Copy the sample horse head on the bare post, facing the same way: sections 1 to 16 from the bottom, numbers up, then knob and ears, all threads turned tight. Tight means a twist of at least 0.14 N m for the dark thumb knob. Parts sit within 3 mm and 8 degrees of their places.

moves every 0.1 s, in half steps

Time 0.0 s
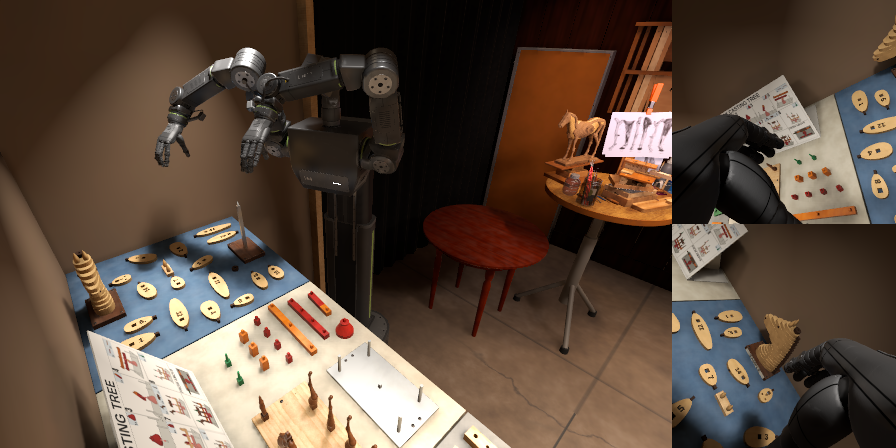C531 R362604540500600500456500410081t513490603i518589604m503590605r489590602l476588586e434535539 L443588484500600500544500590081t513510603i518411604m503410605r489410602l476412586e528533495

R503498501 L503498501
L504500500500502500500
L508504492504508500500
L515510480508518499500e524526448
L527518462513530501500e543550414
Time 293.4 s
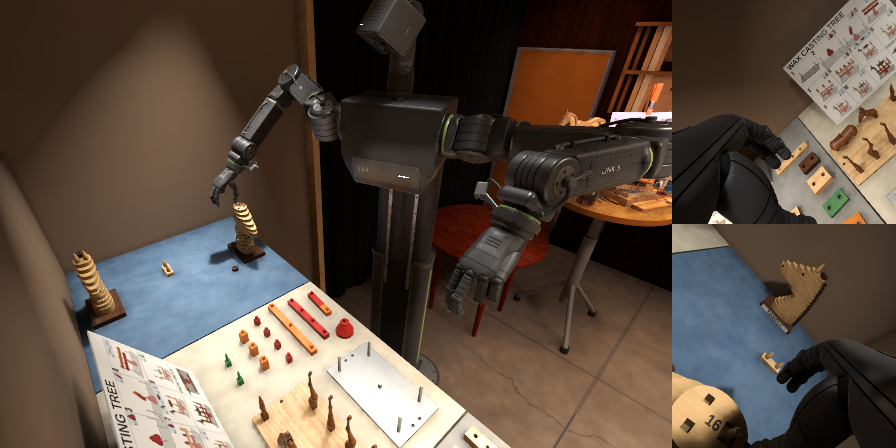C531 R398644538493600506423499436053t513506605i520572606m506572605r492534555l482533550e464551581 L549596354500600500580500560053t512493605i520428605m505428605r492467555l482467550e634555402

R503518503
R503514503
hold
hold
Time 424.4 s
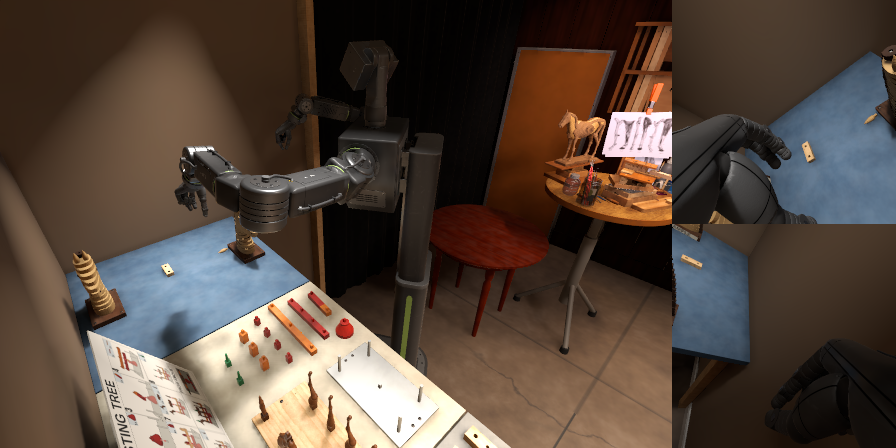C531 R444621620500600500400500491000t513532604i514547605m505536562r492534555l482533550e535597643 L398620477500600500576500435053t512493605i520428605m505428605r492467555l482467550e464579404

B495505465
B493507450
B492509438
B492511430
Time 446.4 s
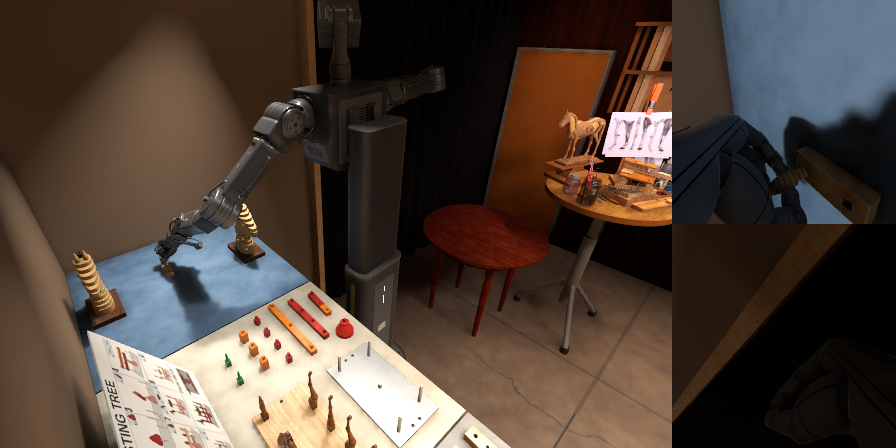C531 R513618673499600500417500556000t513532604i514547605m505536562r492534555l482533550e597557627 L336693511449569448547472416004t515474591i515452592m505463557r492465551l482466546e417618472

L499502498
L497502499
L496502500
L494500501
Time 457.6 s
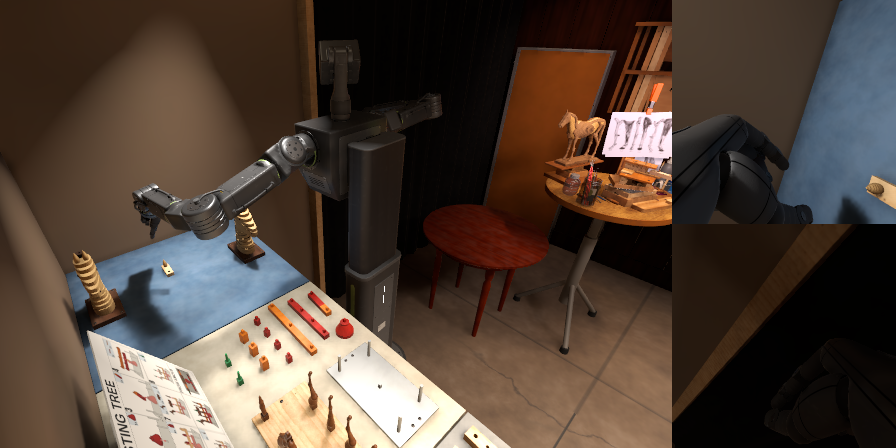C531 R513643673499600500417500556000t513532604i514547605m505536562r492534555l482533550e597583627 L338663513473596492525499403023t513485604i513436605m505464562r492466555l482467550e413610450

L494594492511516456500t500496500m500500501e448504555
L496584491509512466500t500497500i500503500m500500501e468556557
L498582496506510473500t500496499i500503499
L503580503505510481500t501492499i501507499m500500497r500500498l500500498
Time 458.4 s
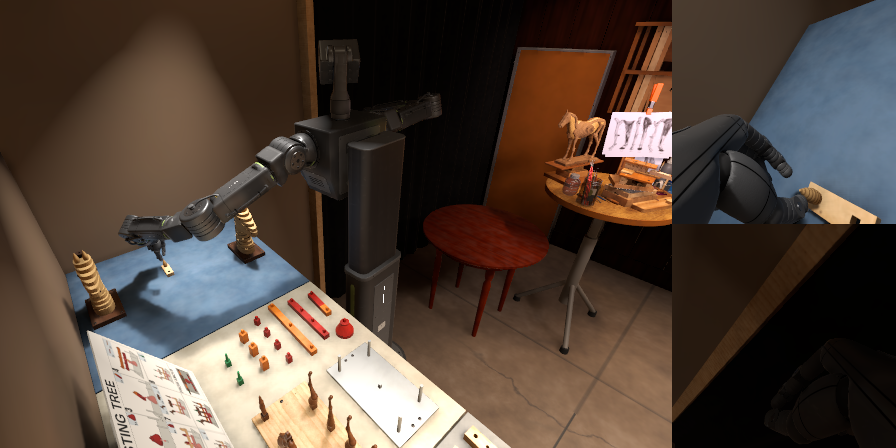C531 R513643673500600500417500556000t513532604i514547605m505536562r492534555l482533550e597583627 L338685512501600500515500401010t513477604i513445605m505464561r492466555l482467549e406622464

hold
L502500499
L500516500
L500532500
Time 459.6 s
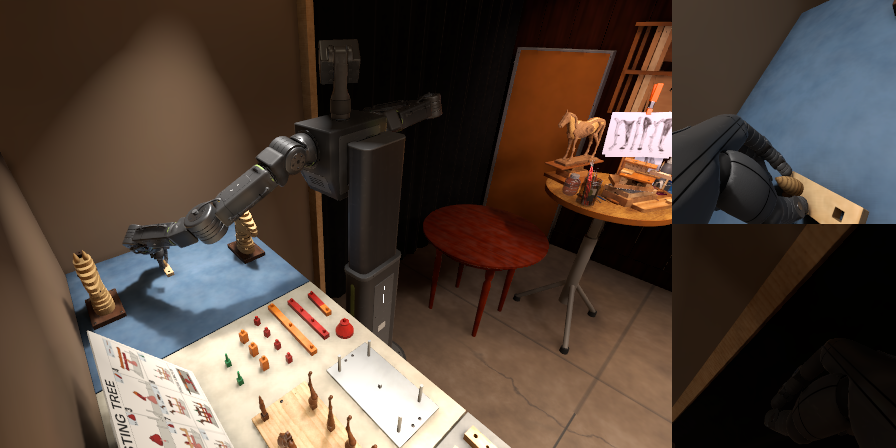C531 R513643673500600500417500556000t513532604i514547605m505536562r492534555l482533550e597583627 L338694512501600500515500401010t513476605i513445606m505464563r492467555l482467550e406627468

Lt500495500i500506500
Lt500495500i500501500
Lt500495500i500501499
Lt500496499i501507498m500500499
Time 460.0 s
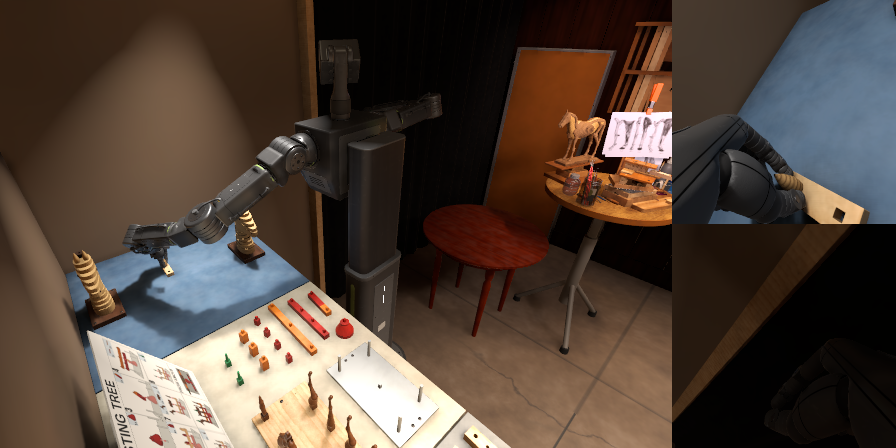C531 R513643673500600500417500556000t513532604i514547605m505536562r492534555l482533550e597583627 L338694512500600500515500401004t512472605i513447606m505464563r492467555l482467550e406627468

Lt501492497i502511497m500500498r500499498l500500498
Lt501491496i502511497m500500497r500500497
Lt501489496i502512497m500500497
Lt501487496m500500497r500500498l501500498
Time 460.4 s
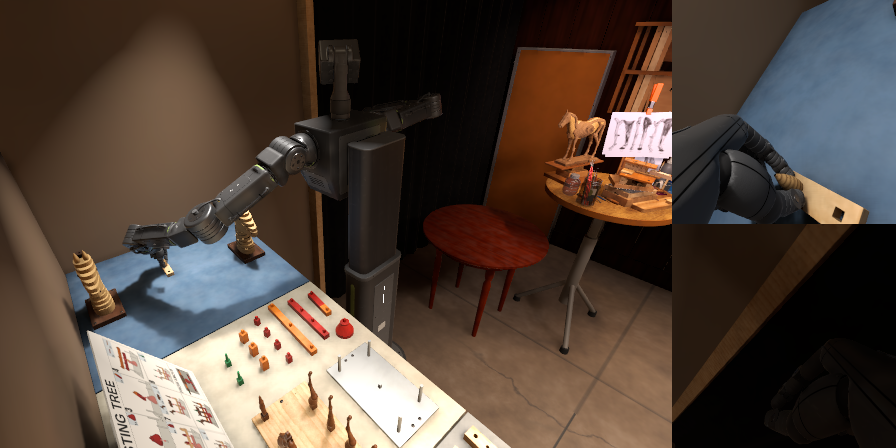C531 R513643673500600500417500556000t513532604i514547605m505536562r492534555l482533550e597583627 L338694512501600500515500401002t512471604i514450605m505463560r492466553l482467548e406627468

Li502512496m500500497r500500498
Lt502487496r500500498l501500498
Lm500500497r500500498l500500498
hold
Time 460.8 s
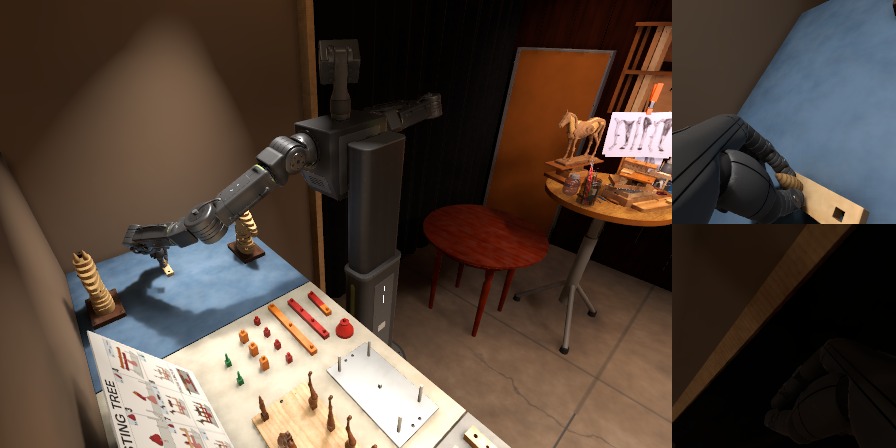C531 R513643673500600500417500556000t513532604i514547605m505536562r492534555l482533550e597583627 L338694512500600500515500401002t512471604i514450606m505463556r492467550l483467546e406627468

Lt502488496m500500498r500500498l500500498
Lm500500498r499500498
Lt501494498i500506498m500500499r500500499
Lt500499500i500501500m500500501r500500501l500500501
Lt500501500i500499500
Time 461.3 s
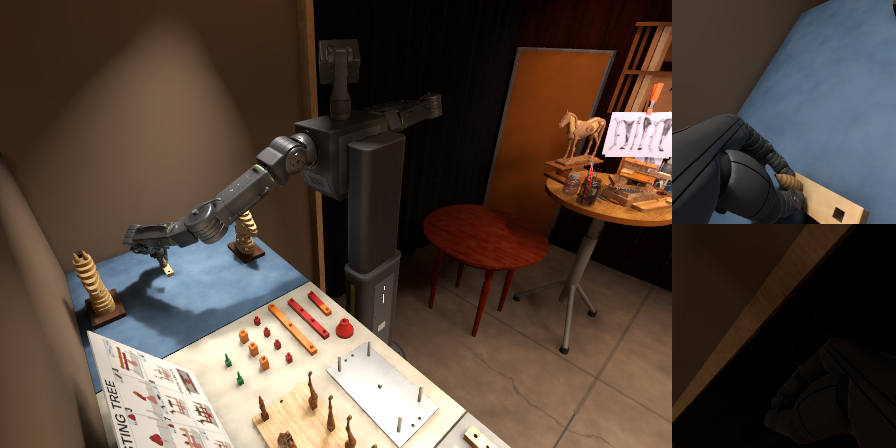C531 R513643673500600500417500556000t513532604i514547605m505536562r492534555l482533550e597583627 L338694512500600500515500401004t512472605i514449606m506463555r492467549l482467545e406627468

Lt500501500i500498500
Lt500502500i500498500
Lt500503500i500497500
Lt500505500i499494500m500500502r500500502l500500501
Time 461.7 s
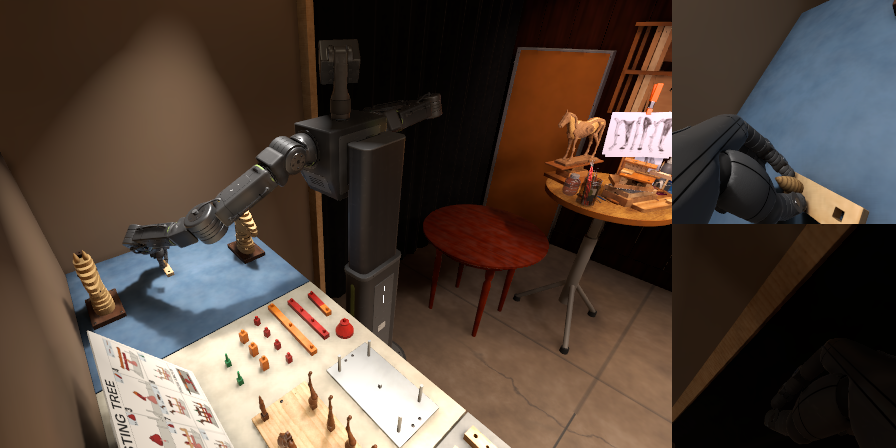C531 R513643673500600500417500556000t513532604i514547605m505536562r492534555l482533550e597583627 L338694512500600500515500401007t512475605i514447606m506463556r492467550l482467545e406627468

Lt501503500m500500504l500500503
Li499495499m500500504
Li499499500m500500504r500500502
Li500501500l500500501
Li500502500r500500502l500500501
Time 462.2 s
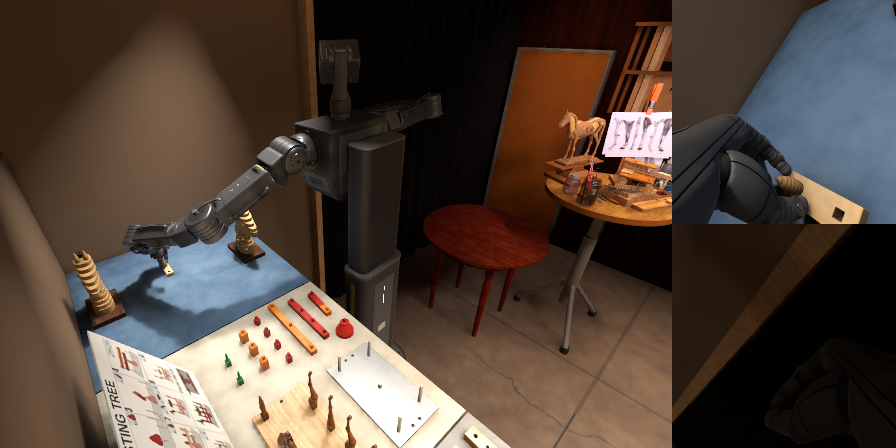C531 R513643673500600500417500556000t513532604i514547605m505536562r492534555l482533550e597583627 L338694512501600500515500401012t513477605i513443606m506463561r492467553l482467548e406627468

Lm500500501l500500501
L504498500r500500502l500500501
Lt500494500i500505500
hold
L504500498t500494500i500505500
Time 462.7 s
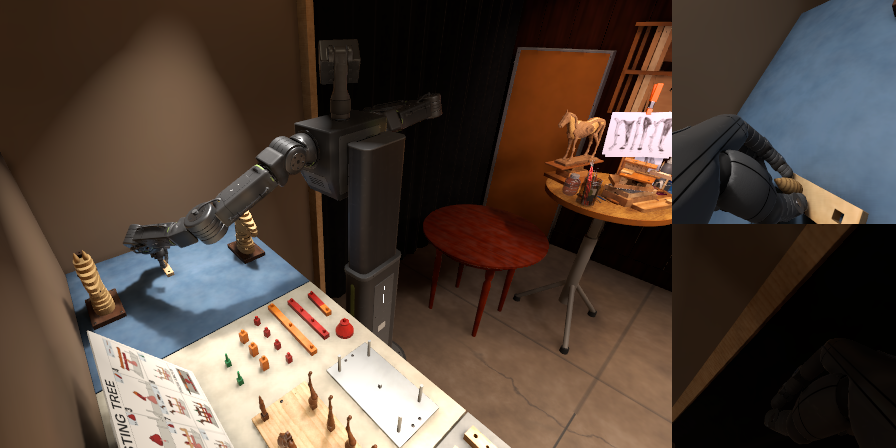C531 R513643673500600500417500556000t513532604i514547605m505536562r492534555l482533550e597583627 L339694512500600500515500401006t513474605i513447605m506464562r492467555l482467549e406627468

Lt500495500i501505500
Lt500499500
Lt501494498i501505498
Lt501490496i501509496m500500498r500500498l501500498
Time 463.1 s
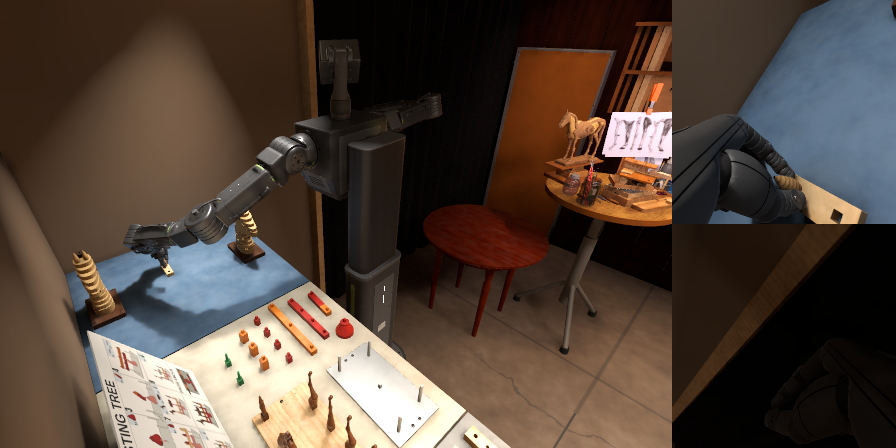C531 R513643673500600500417500556000t513532604i514547605m505536562r492534555l482533550e597583627 L339694512500600500515500401003t513472605i513449606m506463562r492467555l482467549e406627468

Lt501486495i501511496m500500497
Lt501487496r500500497
Lm500500497l500500498
Lr500500498
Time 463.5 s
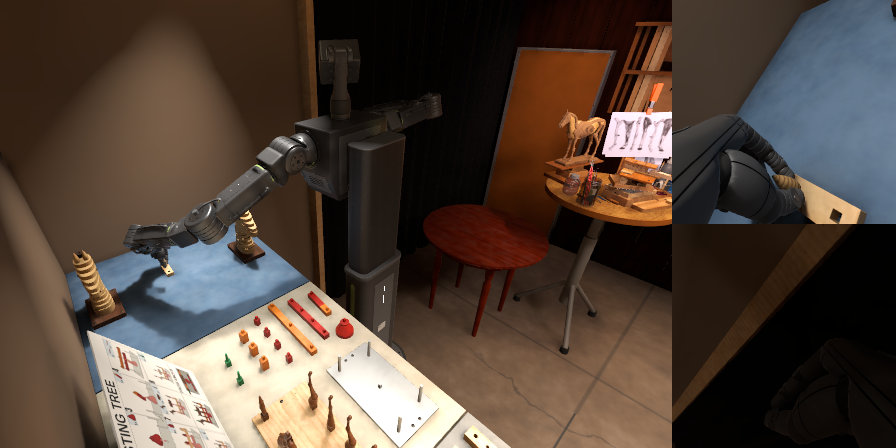C531 R513643673500600500417500556000t513532604i514547605m505536562r492534555l482533550e597583627 L339694512500600500515500401002t513471604i513450605m506463559r492467552l483467547e406627468

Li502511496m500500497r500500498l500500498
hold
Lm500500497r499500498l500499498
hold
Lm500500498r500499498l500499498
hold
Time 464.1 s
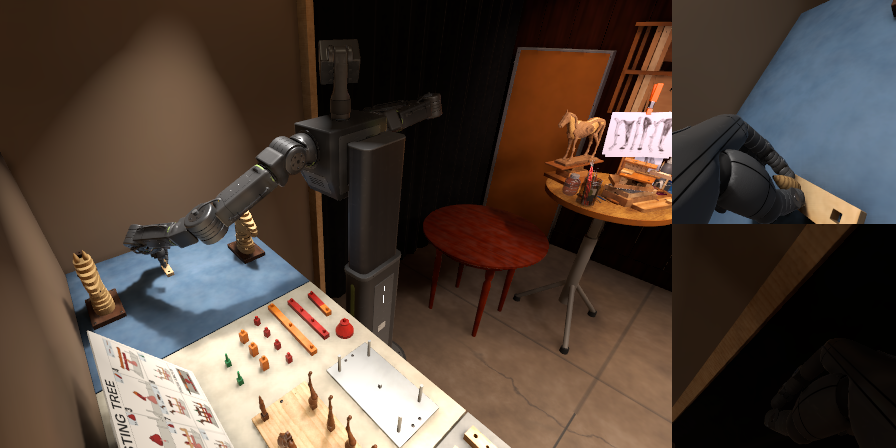C531 R513643673500600500417500556000t513532604i514547605m505536562r492534555l482533550e597583627 L339694512500600500515500401002t513471605i513450605m506463554r492466549l482466544e406627468

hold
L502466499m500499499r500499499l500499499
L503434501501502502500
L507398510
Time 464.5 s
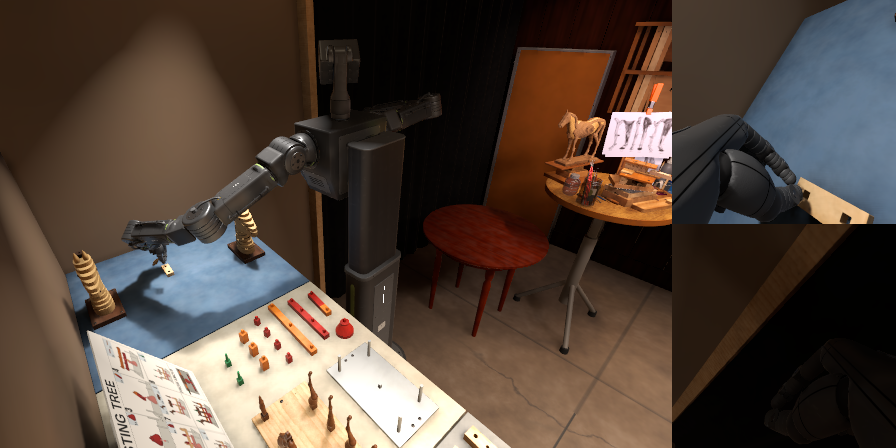C531 R513643673500600500417500556000t513532604i514547605m505536562r492534555l482533550e597583627 L339688512500600500515500401000t513465603i514456603m506462553r492465548l482465543e406625466

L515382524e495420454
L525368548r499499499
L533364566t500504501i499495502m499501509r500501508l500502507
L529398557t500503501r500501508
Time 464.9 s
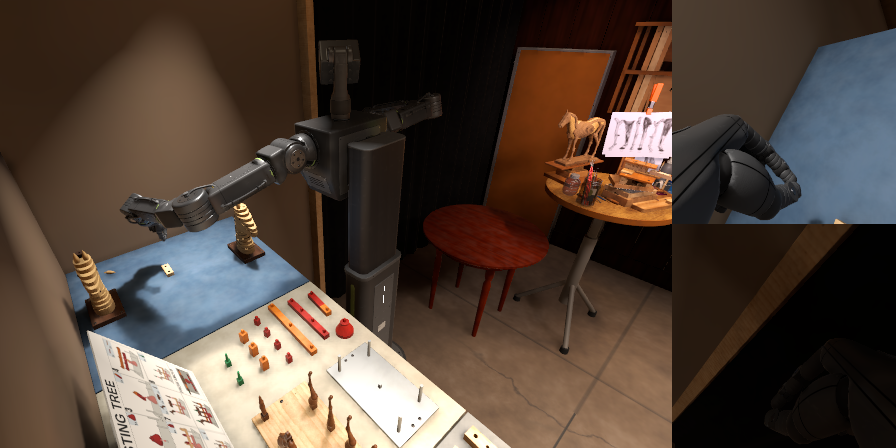C531 R513643673500600500417500556000t513532604i514547605m505536562r492534555l482533550e597583627 L342668520499600500514500401000t513466603i514454604m505463557r492466551l482466546e405611459

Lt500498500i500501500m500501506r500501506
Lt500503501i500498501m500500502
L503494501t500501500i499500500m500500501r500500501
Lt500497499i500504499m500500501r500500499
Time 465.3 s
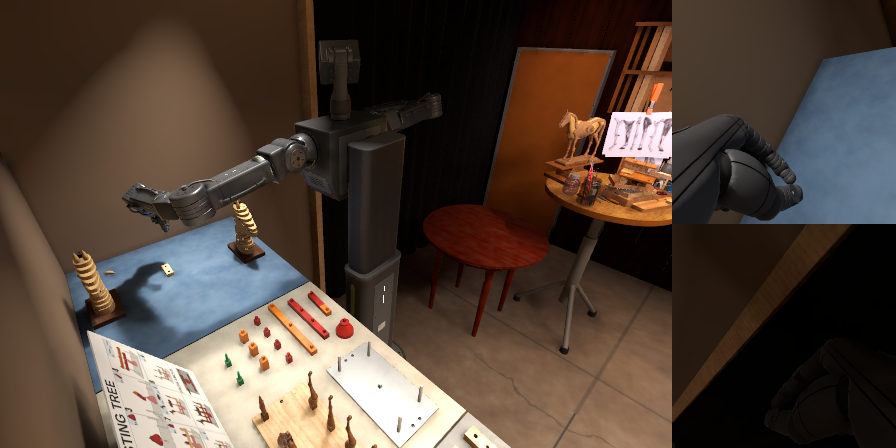C531 R513643673500600500417500556000t513532604i514547605m505536562r492534555l482533550e598583627 L344663523500600500514500401000t513467604i513452605m505464562r492466555l482467550e404607458

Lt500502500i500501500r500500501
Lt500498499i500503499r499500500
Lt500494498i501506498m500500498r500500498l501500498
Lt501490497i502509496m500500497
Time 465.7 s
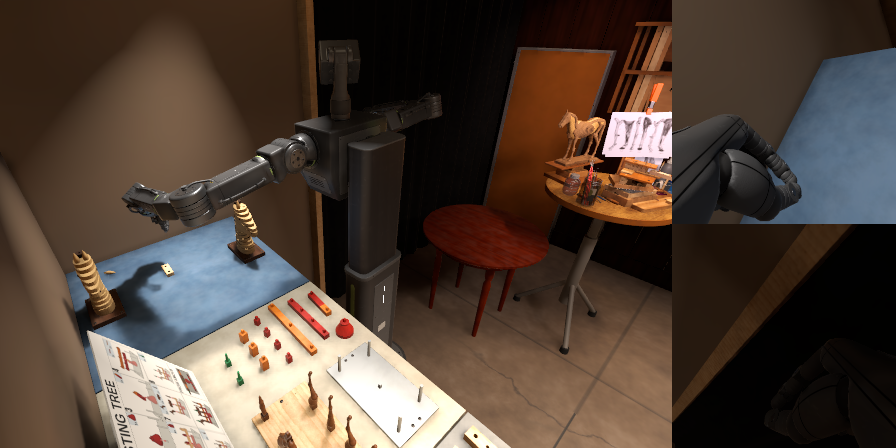C531 R513643673500600500417500556000t513532604i514547605m505536562r492534555l482533550e598583627 L344663523500600500514500401000t513465603i514456604m505464561r491466554l482467549e404607458

L501498497500492500500t501493498i501506498m500500498
L500496496500474500500t500502500i500498500m500501500r500500501l500500501
L503494497498452501500t500512501i499489501m500500502e508460479
L504492498498434501500t500516501i499486501r500500502
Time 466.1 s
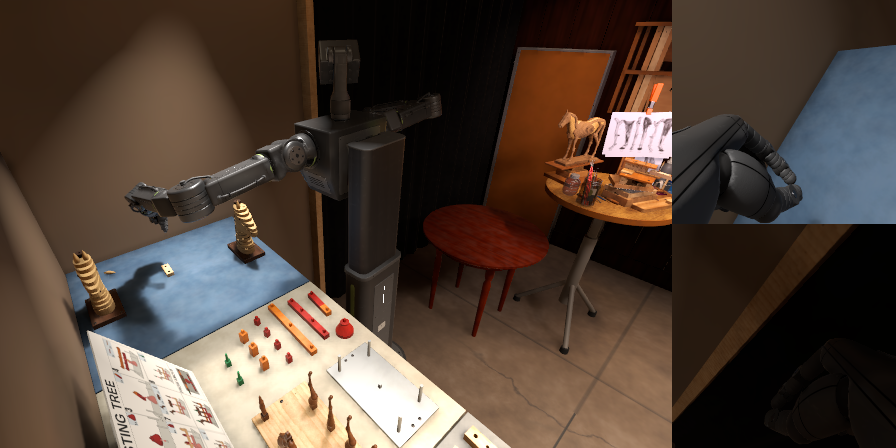C531 R513643673500600500417500556000t513532604i514547605m505536562r492534555l482533550e597583627 L343663522500600499530499405000t513470604i514450605m505464561r492466554l482467549e405603456

L504490500500424500500t500513501m500500502l500500501
L502488499501418502500m500500501
L500488500501414502500
L500488500501412502500i499499500
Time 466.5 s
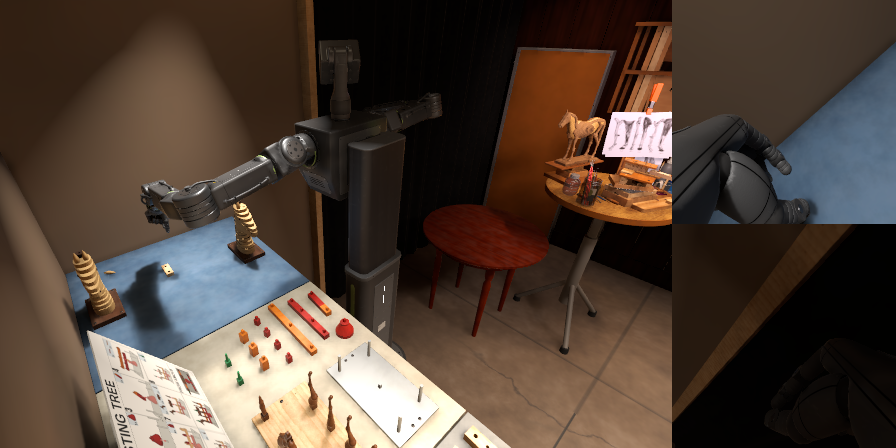C531 R513643673500600500417500556000t513532604i514547605m505536562r492534555l482533550e598583627 L344662523500600499569499427015t513480604i513442605m505464562r492466555l482467550e409605452

L500490500501410502500
L500488500501406502500
L500488500501406502500
L500488500501410502500
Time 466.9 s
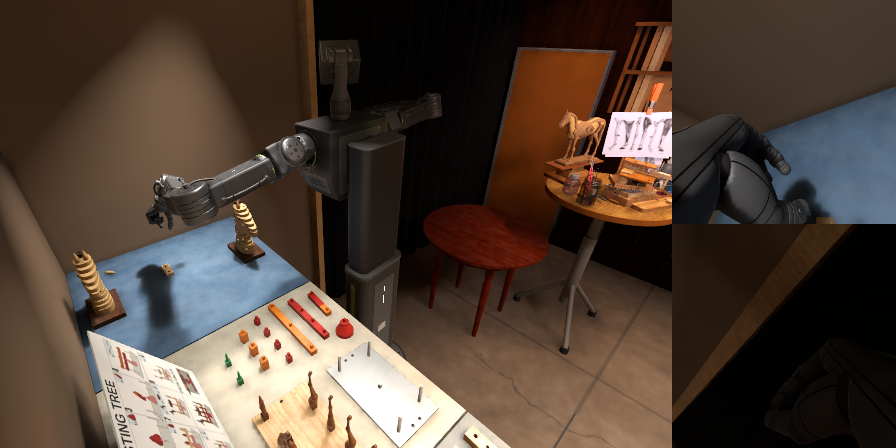C531 R513643673500600500417500556000t513532604i514547605m505536562r492534555l482533550e597583627 L344660523501600499596499471015t513480604i512441605m505464562r492466555l482467550e408603453

L499488498501416502500e448394546
L501488497501420502500e446380562
L500490496501426502500e449392574
L502492499498436501500e458422570
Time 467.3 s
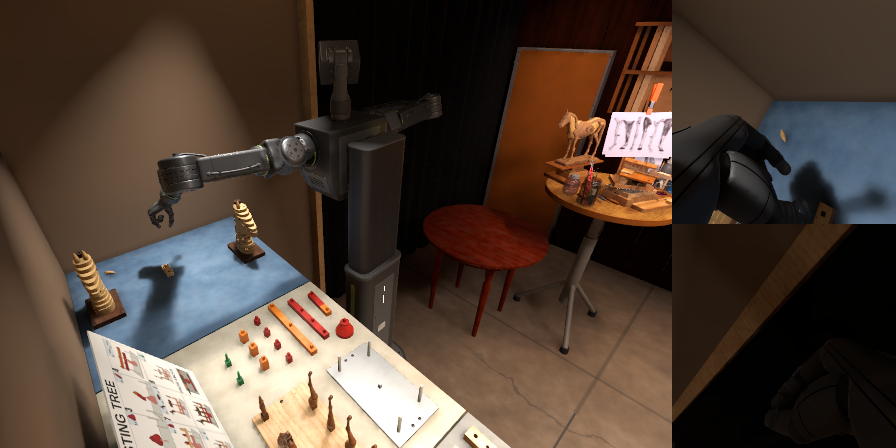C531 R513643673500600500417500556000t513532604i514547605m505536562r492534555l482533550e597583627 L344659523500600500599500514015t513480604i512441605m505464562r492466555l482467550e400587462

L503494501500452500500e472444556
L503496501500470500500
L502496499500486500500
hold
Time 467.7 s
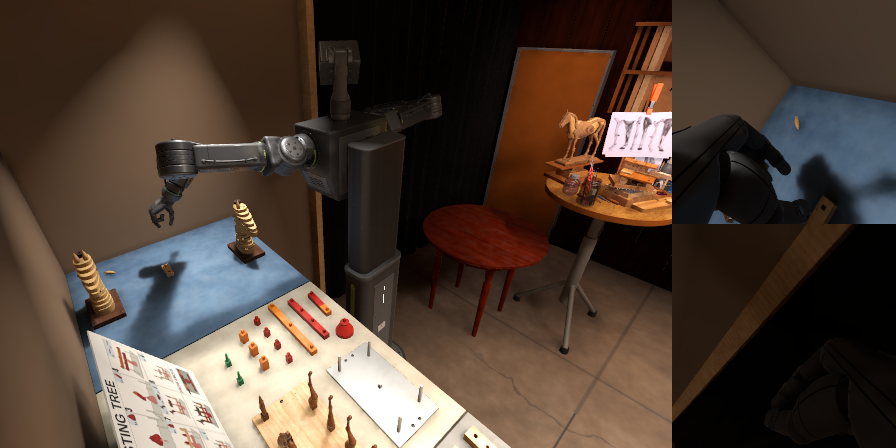C531 R513643673500600500417500556000t513532604i514547605m505536562r492534555l482533550e598583627 L344658523500600500595500531015t513480604i512441605m505464562r492466555l482467550e396580469

hold
hold
B499500501
B492500510
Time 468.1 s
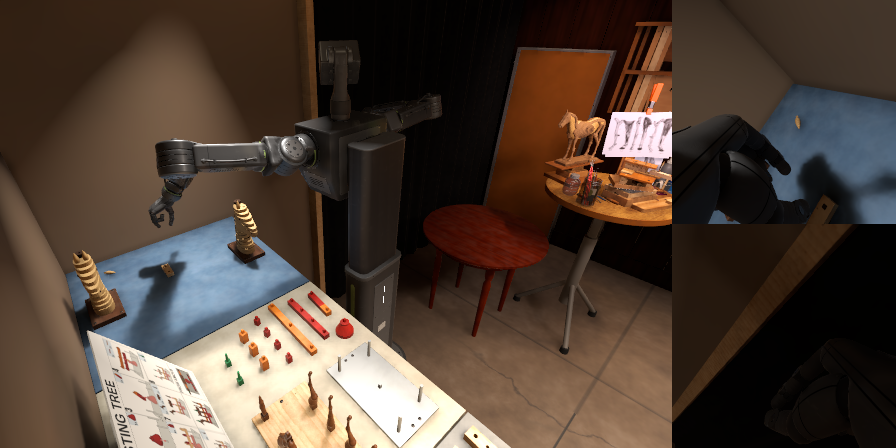C531 R513643673500600500417500555000t513532604i514547605m505536562r492534555l482533550e598583627 L344658523500600500595500531015t513480604i512441605m505464562r492466555l482467550e396580469

B479500526
B464500544
B455500555
B454500556
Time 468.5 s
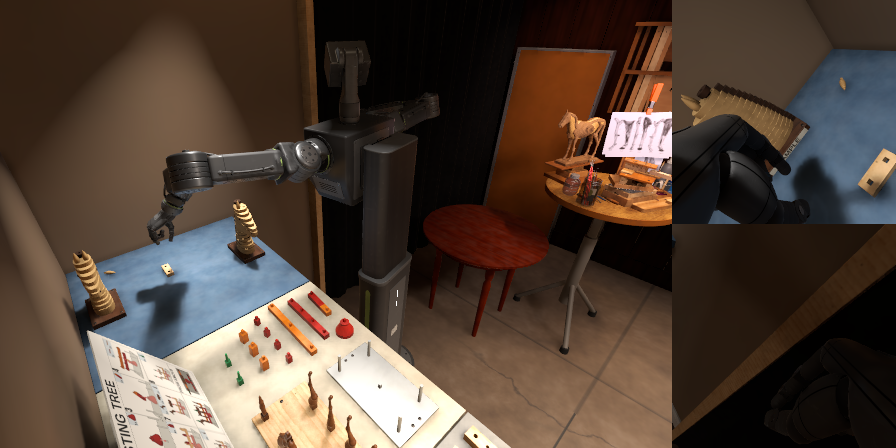C531 R506643661499600500410500544000t513532604i514547605m505536562r492534555l482533550e596582626 L357658491500600500590500543015t513480604i512441605m505464562r492466555l482467550e413581447

B461501547
B474501531
B487501516
B486502518
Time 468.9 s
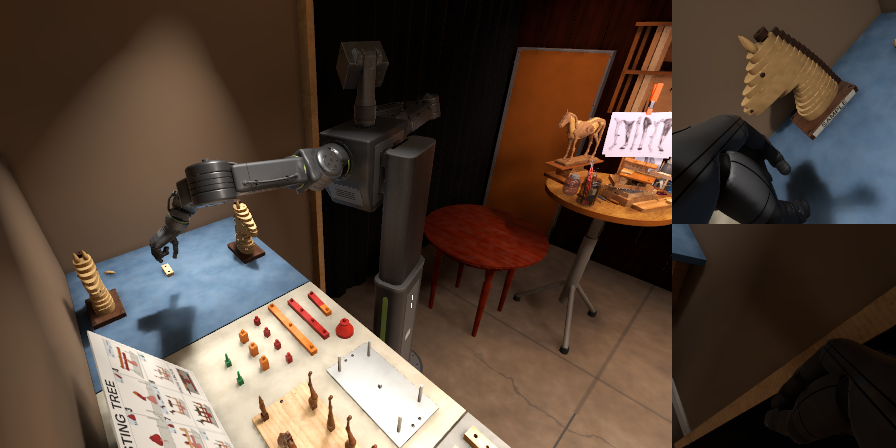C531 R502643653499600500407500537000t513532604i514547605m505536562r492534555l482533550e594583627 L368658471500600500586500550015t513480604i512441605m505464562r492466555l482467550e429580430

B474505533
B460508549
B454510556
B457509552
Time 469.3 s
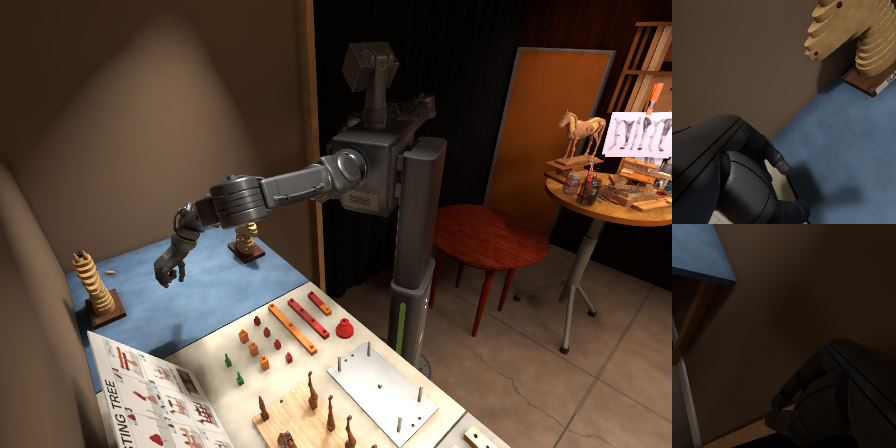C531 R495643635499600500403499524000t513532604i514547605m505536562r492534555l482533550e591582623 L388658437500600500578500562015t513480604i512441605m505464562r492466555l482467550e452581407

B468507539
B484503520
hold
hold
